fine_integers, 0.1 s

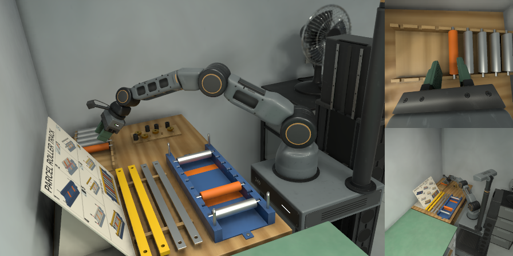R 664 -396 90, 64 -19 -74, 4 -96 27, 34. Base. Camera 691 813 616, -28 -86 -42, -94 34 -8
66441,-39614,8991,27184,1881,9781,3385,0,0,0

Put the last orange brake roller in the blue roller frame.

67680,-41308,7026,27076,235,10902,3385,-1,0,0
